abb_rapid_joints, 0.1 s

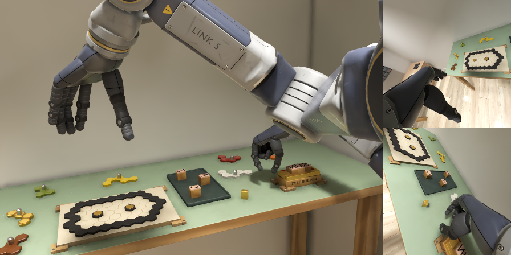R joints 71 18 -45 105 25 -82 -17, 451 -371 935, -1 -1 -100, 100 -4 -1, 14, tips 16 26 124, 16 67 125, 6 44 74, -10 40 66, -22 39 60. L joints -50 78 54 101 -58 -98 -34, 526 138 1180, 0 0 -100, -100 0 0, 96, tips 15 12 123, 21 -106 124, 4 -106 125, -13 -107 122, -28 -104 102. Torso joints 658. Base. Camera 111 488 1322, 54 -79 -27, -83 -55 -5
T_ROB_R: MoveAbsJ [70.8,18.4,-44.6,104.9,25.2,-82.1,-16.6], vmax, fine, tool0;
T_ROB_R: g_MoveTo 13.9;
T_ROB_R: Set_thumb [15.6,26.2,123.6];
T_ROB_R: Set_index [15.6,66.5,124.7];
T_ROB_R: Set_middle [6.4,43.8,73.8];
T_ROB_R: Set_ring [-10.1,40.1,65.6];
T_ROB_R: Set_little [-21.5,38.7,59.6];
T_ROB_L: MoveAbsJ [-50.4,78.0,53.7,100.7,-58.1,-98.1,-34.0], vmax, fine, tool0;
T_ROB_L: g_MoveTo 96.0;
T_ROB_L: Set_thumb [15.1,12.0,123.1];
T_ROB_L: Set_index [21.1,-105.7,124.2];
T_ROB_L: Set_middle [4.0,-106.2,125.3];
T_ROB_L: Set_ring [-12.5,-106.9,121.5];
T_ROB_L: Set_little [-28.1,-104.4,102.2];
Set_torso [657.7];
Set_base [0.0,0.0,0.0];

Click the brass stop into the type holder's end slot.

T_ROB_R: MoveAbsJ [66.5,20.4,-46.6,100.2,30.8,-79.7,-22.5], vmax, fine, tool0;
T_ROB_R: g_MoveTo 0.0;
T_ROB_R: Set_thumb [16.1,34.2,121.5];
T_ROB_R: Set_index [16.6,59.0,122.6];
T_ROB_R: Set_middle [6.4,43.7,72.6];
T_ROB_R: Set_ring [-10.1,40.1,64.5];
T_ROB_R: Set_little [-20.5,39.2,57.2];
Set_base [-0.2,0.0,0.0];
